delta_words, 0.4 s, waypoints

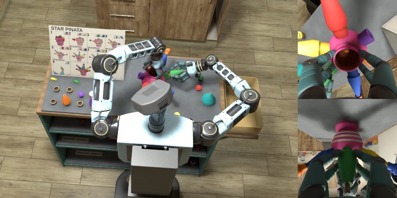R 200 1554 1121, -88 47 -4, 4 0 -100, 24, tips 19 -20 130, 19 20 130, -19 22 131, -19 -22 131. L 92 1534 1118, 0 100 1, -72 0 69, 53, tips 19 35 131, 19 -35 131, -19 -36 131, -19 35 131. Base. Camera 2566, 3 85 52, 100 -4 0

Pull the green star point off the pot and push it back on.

R left 6 down 4 away 1 tipaway 0 close 16t499510497i501483494m500480492r500520492 L down 7 tipaway 0 close 15t499488498i500520497m500522496r500479496 B500500500
